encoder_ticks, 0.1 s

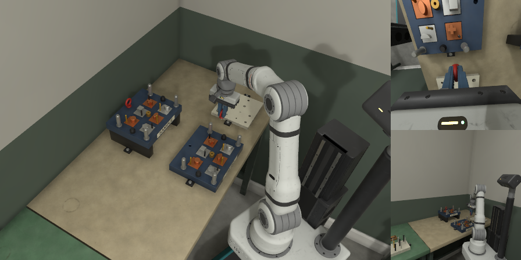R joints 108 14 106 0 60 -130, -87 -452 135, 0 -1 -100, 38 -93 0, 8. Torso joints 422. Base. Camera 651 253 1142, -44 -51 -74, -79 61 4
3275,2209,3252,2046,2726,569,8,422,0,0,2048

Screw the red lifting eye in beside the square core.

3202,2188,3270,2049,2731,640,0,422,0,0,2048
